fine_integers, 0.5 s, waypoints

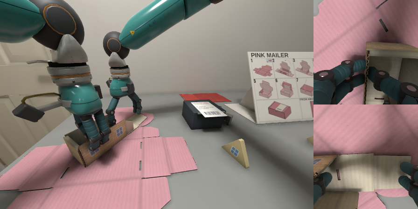R 496 -226 840, 0 0 -100, 22 -97 0, 100, tips 0 -59 146, 12 58 146, -12 57 147. L 418 -95 858, 0 0 -100, 97 23 0, 0, tips 0 8 144, 12 -6 145, -12 -6 145. Base. Head -45 25. Camera 172 -65 1050, 64 -64 -42, -71 -71 0
49613,-22550,83973,-31187,-3517,-47,9979,0,-5936,14592,1152,5782,14648,-1152,5724,14708,41848,-9484,85819,-19544,-24587,55,0,0,799,14394,1152,-580,14506,-1151,-594,14469,0,0,0,-7849,4375

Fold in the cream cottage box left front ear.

49831,-22622,83876,-31182,-3504,-34,10197,0,-6132,14492,1151,5814,14676,-1152,5761,14703,41772,-9412,84824,-19515,-24548,19,0,0,-1171,13317,1151,932,13815,-1151,824,13861,-3,-10,0,-7841,4375
